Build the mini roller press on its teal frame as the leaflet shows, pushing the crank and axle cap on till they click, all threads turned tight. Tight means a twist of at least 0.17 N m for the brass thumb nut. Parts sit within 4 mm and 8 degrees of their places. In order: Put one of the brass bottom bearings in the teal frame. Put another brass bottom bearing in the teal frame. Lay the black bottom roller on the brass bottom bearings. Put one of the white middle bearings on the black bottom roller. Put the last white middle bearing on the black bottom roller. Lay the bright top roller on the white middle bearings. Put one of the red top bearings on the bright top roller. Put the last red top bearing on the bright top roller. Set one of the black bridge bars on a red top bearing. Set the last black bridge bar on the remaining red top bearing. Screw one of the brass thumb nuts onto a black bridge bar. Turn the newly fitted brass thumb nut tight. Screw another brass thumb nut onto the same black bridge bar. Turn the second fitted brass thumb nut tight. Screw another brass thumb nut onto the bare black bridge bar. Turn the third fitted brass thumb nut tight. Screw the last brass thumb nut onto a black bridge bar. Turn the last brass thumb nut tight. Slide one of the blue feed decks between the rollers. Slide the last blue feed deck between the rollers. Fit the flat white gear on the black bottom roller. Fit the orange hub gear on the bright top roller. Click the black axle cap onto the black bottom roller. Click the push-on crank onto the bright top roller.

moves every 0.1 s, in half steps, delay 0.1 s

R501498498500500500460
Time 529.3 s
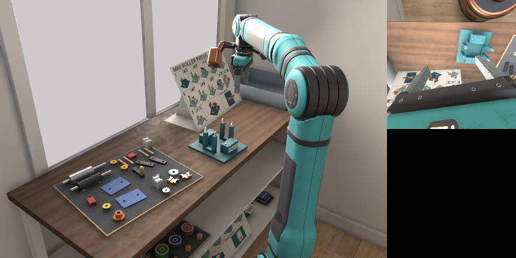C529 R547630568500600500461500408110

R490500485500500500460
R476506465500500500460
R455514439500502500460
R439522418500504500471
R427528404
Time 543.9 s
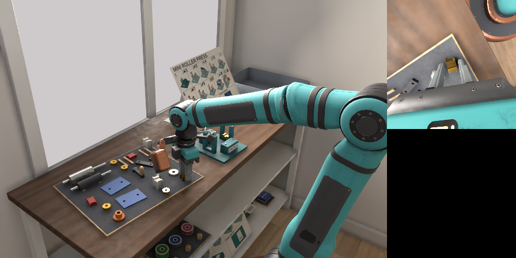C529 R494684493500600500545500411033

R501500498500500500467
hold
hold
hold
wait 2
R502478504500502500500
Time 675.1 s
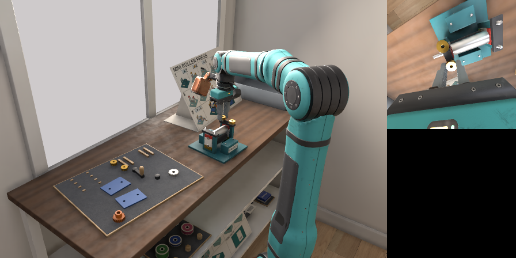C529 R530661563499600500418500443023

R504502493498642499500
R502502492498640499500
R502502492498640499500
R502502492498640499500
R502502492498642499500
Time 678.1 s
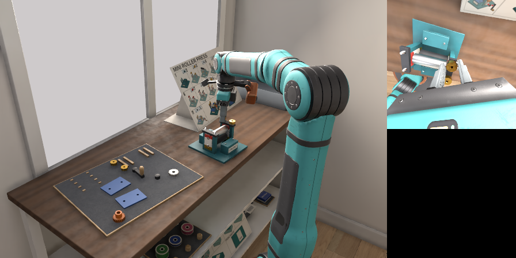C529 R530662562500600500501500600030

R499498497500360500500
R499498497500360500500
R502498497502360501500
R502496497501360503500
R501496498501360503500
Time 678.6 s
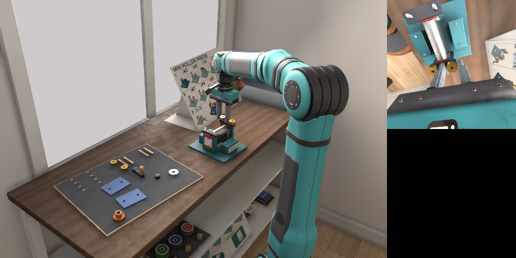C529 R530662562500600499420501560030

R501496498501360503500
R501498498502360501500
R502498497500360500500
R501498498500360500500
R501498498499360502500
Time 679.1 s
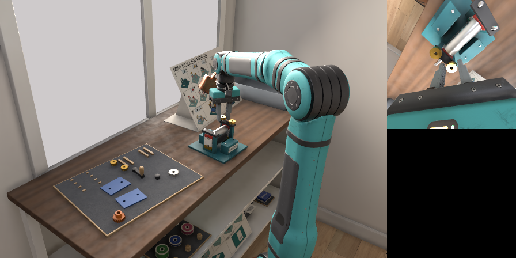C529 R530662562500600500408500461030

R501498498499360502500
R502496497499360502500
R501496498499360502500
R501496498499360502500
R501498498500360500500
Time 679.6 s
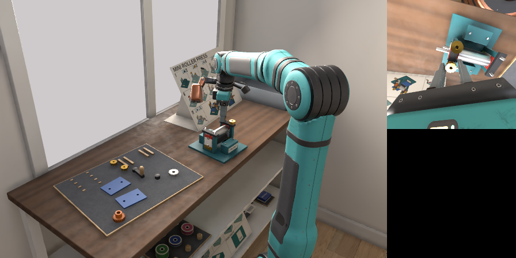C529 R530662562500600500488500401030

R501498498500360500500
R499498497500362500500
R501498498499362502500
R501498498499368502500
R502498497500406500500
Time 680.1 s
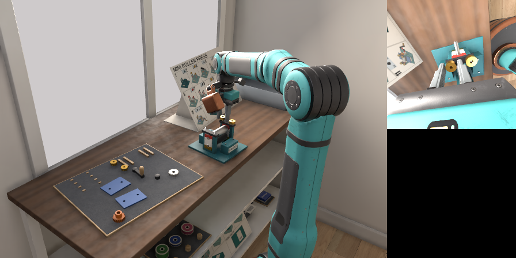C529 R530662562500600500585500447030

R499496497500450500500
hold
R501496498500498500483
hold
hold
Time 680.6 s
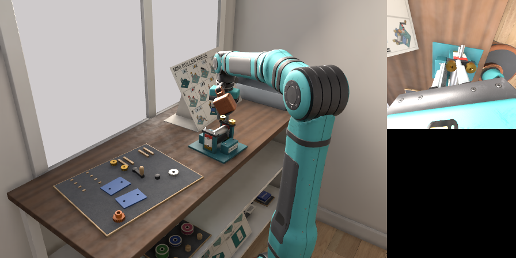C529 R530662562500600500594500467023

R502498497
R502498497500508500500
R502498497500546500500
R502498497500592500500
R502498497501626498500
R502498497501638498500
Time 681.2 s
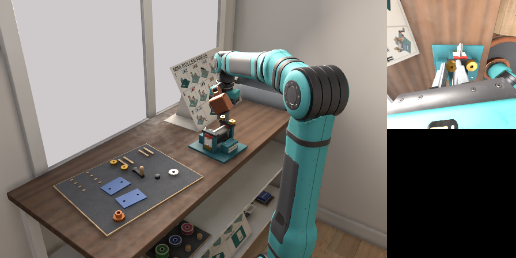C529 R530662562500600500579500439023

R502498497500640500500
R502498497500642500500
R505498496500642500500
R505498496500642500500
R503498495498642499500
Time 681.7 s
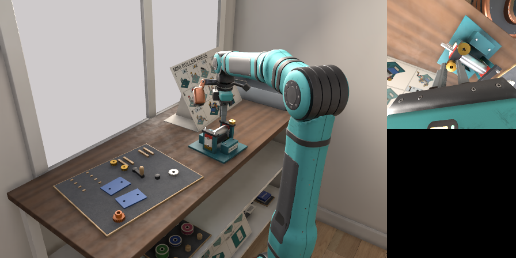C529 R530662562500600500498500400023

R503498495498642499500
R503498495498642499500
R503498495498642499500
R503498495498642499500
R504498493498642499500
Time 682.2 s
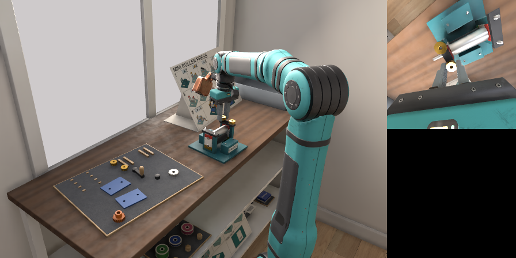C529 R530662563499600500413500451023

R502498492498640499500
R501498494498640499500
R501498494498642499500
R501498494498642499500
R501498494498642499500
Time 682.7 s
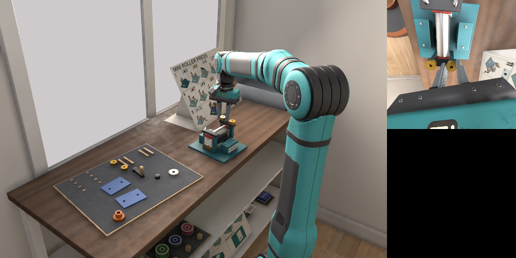C529 R530662563499600500414499551023

R501498494498642499500
R501498494498642499500
R501498494498642499500
R500498496497642501500
R500498496497642501500
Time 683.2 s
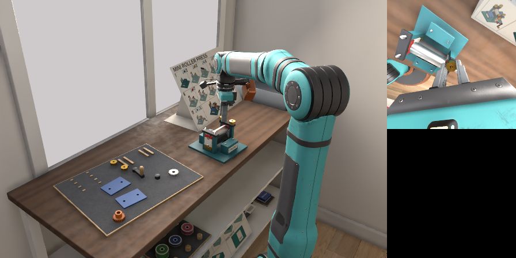C529 R530662562500600501512499599023

R500498496497642501500
R500498496497632501500
R500498496497594501500
hold
R500498496499516502500
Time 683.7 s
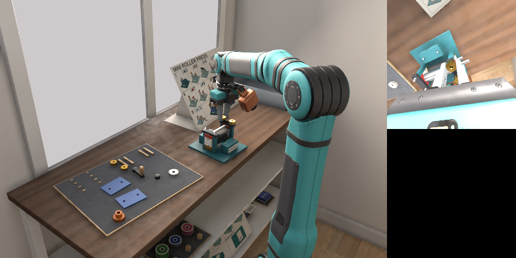C529 R530662562500600500584500555023

hold
hold
R502498497500498500510
R502498497500498500507
R501498498499492502500
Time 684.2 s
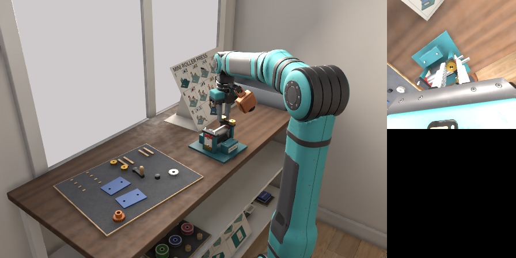C529 R530662562500600500587500549033

R501496498499454502500
R501496498499410502500
R499496497500374500500
R499498497500362500500
R499498497502360501500
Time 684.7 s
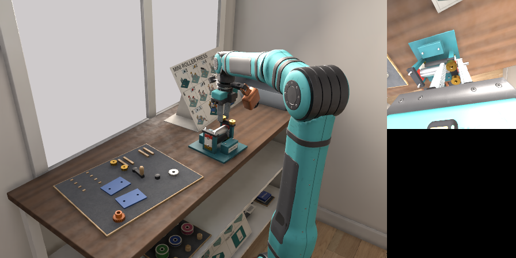C529 R530662562500600499560501580030

R502498497502360501500
R502498497502360501500
R502498497502360501500
R501498498500360500500
R501496498500360500500
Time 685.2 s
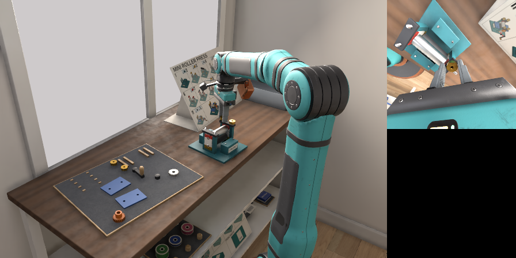C529 R530662562500600499460501592030

R501496498502360501500
R501496498501360503500
R502498497501360503500
R501498498500360500500
R501498498500360500500
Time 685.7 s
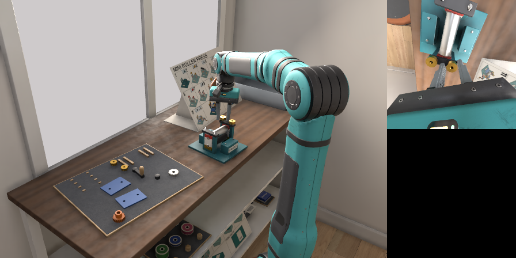C529 R530662562500600499401500512030

R501496498499360502500
R502496497499360502500
R502498497501362503500
R501498498501362503500
R501498498499360502500
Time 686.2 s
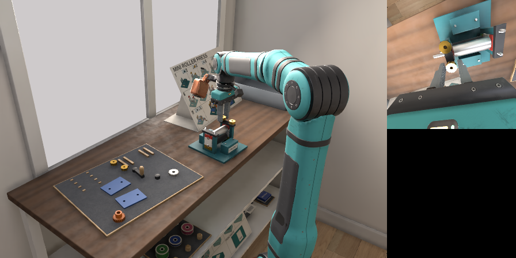C529 R530662562500600500440500420030

R501496498500360500500
R499498497500360500500
R499496497500360500500
R501498498500360500500
R501498498500360500500
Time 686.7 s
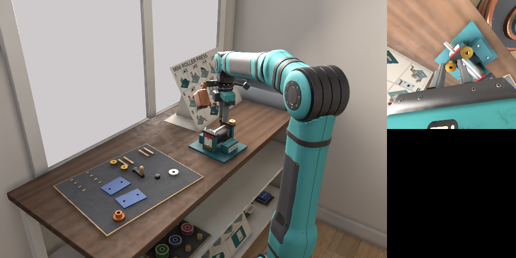C529 R530662562500600500539500408030

R502498497500368500500
R501496498500406500500
R501496498
hold
R501498498498498499483
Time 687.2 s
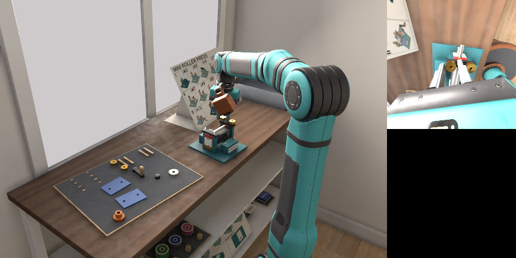C529 R530662562500600500594500466030

hold
R502498497
hold
R502498497500508500500
R502498497500546500500
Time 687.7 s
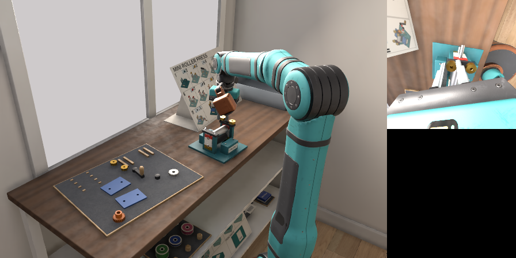C529 R530662562500600500594500467023

R502498497500592500500
R502498497500626500500
R502498497500638500500
R502498497500640500500
R502498497500640500500
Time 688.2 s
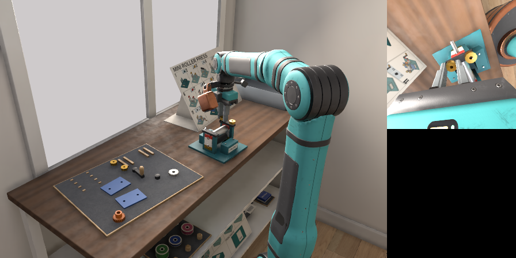C529 R530662562500600500539500408023

R503498495500642500500
R503498495498642499500
R503498495498642499500
R503498495498640499500
R503498495498642499500
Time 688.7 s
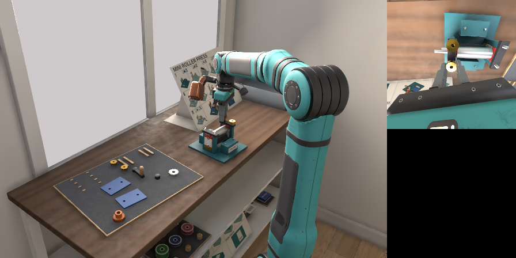C529 R530662563499600500440500420023

R503498495498642499500
R503498495498642499500
R503498495498640499500
R501498494498640499500
R501498494498642499500
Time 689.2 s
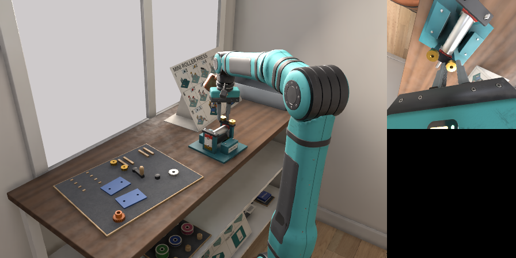C529 R530662563499600500400499501023

R501498494498642499500
R501498494498642499500
R501498494498642499500
R501498494498642499500
R501498494498640499500
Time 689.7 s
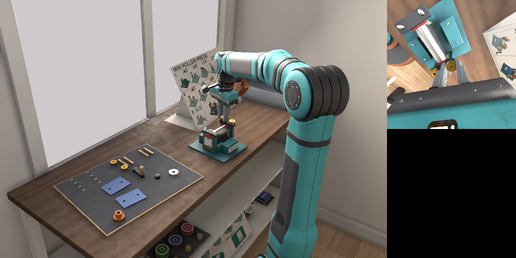C529 R530662563500600501451499587023

R501498494498640499500
R500498496498640499500
R500498496497642501500
R500498496497642501500
R500498496497634501500
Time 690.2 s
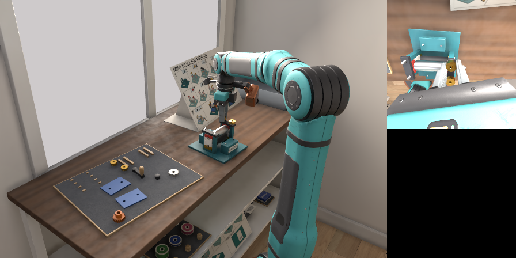C529 R530662562500600500551500586023

R500498496497594501500
R500498496499550502500
hold
hold
hold
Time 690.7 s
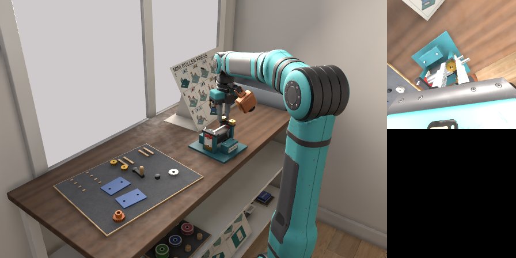C529 R530662562500600500587500549023

R500498496499500502510
R500498496499500502507
hold
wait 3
R501496498500492500500
R501496498500454500500
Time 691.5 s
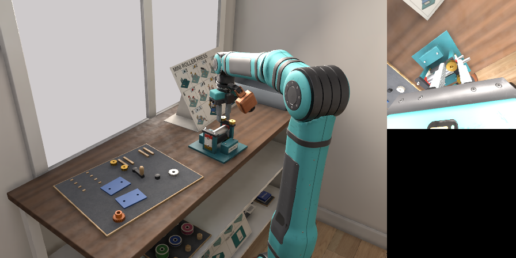C529 R530662562500600500587500549030

R501496498500410500500
R501498498500376500500
R501498498500362500500
R501498498500360500500
R502498497500360500500
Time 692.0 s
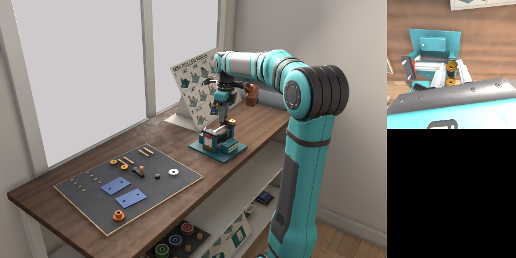C529 R530662562500600500532500595030

R502498497500360500500
R502498497502360501500
R499496497501360503500
R499496497501360503500
R501496498500360500500
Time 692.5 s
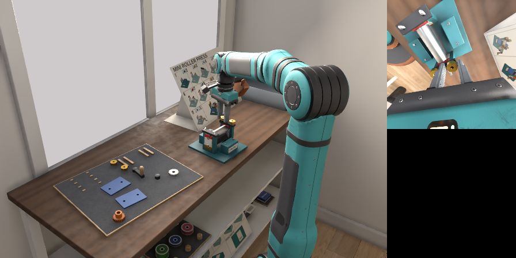C529 R530662562500600499434500575030

R501498498502360501500
R502498497502360501500
R502498497501360503500
R502496497499360502500
R501496498499360502500
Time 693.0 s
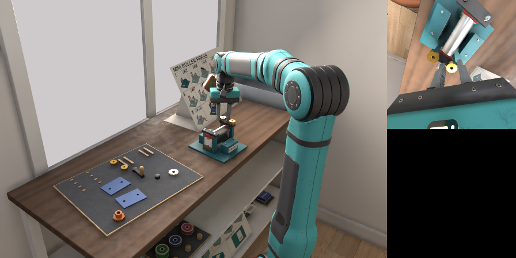C529 R530662562500600500402500481030

R501498498500360500500
R501498498500360500500
R501498498500360500500
R501496498499360502500
R501496498499360502500
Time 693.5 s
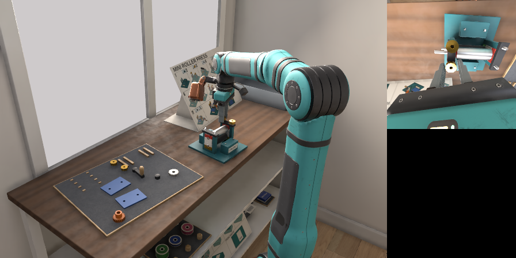C529 R530662562501600500478500402030

R501498498499360502500
R501498498499360502500
R501498498500362500500
R501496498500362500500
R500496496500368500500
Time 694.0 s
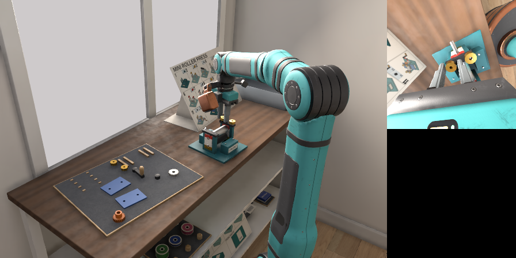C529 R530662562500600500565500424030

R500498496500406500500
R501498498500450500500
R501498498
R501498498500498500483
hold
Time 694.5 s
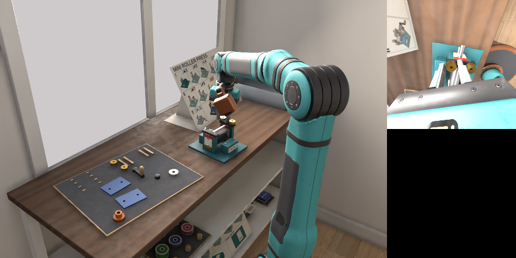C529 R530662562500600500595500467024

hold
hold
R502496497500508500500
R502496497500546500500
R502496497500592500500
R502498497500626500500
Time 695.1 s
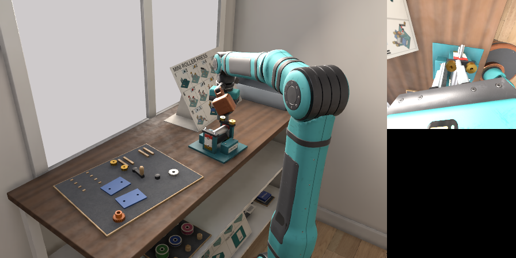C529 R530662562500600500592500461023

R502498497500638500500
R502498497500640500500
R502496497498642499500
R503496495498642499500
R503498495498642499500
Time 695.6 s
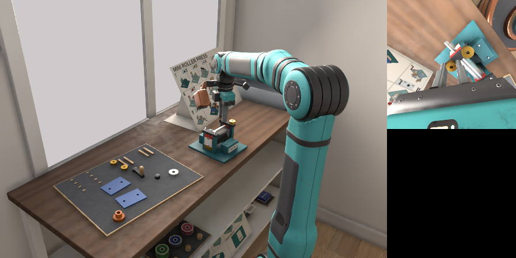C529 R530662562500600500519500402023

R503498495498642499500
R503496495498642499500
R503496495498642499500
R503496495498642499500
R503496495498642499500
